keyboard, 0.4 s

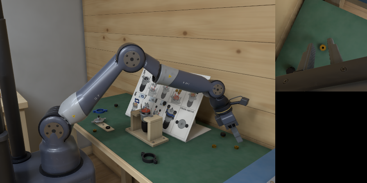R 395 440 860, 49 87 -9, -18 1 -98, 28. Base. Camera 492, 0 28 96, 100 1 0

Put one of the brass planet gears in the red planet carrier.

> d4 f10
